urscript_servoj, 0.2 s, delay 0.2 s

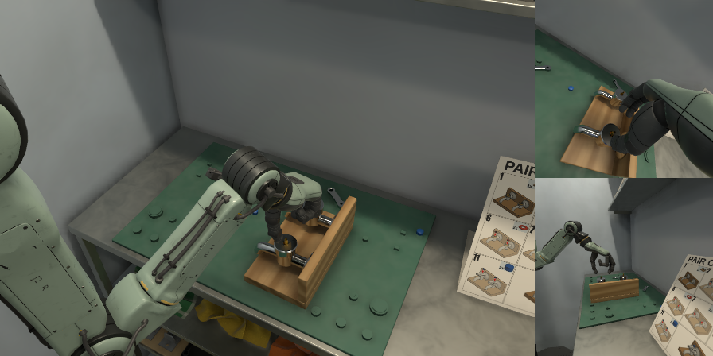R joints 16 -3 130 10 -91 -13, 505 -63 158, 0 0 -100, 100 1 0, 53, tips 19 20 148, 31 92 150, 8 93 150, -13 48 79. Torso joints 755. Base. Camera 7 -443 841, 56 49 -66, 64 -77 -3
servoj([0.2723, -0.0471, 2.2668, 0.1704, -1.5932, -0.2259])
rq_move(137)
set_thumb([0.019, 0.020, 0.148])
set_index([0.031, 0.092, 0.150])
set_middle([0.008, 0.093, 0.150])
set_ring([-0.013, 0.048, 0.079])
set_torso([0.755])
set_base([0.000, 0.000, 0.0000])

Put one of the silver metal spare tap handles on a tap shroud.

servoj([0.1858, 0.0343, 2.2050, 0.0351, -1.5926, -0.0443])
set_thumb([0.020, 0.020, 0.149])
set_base([0.000, 0.000, -0.0003])
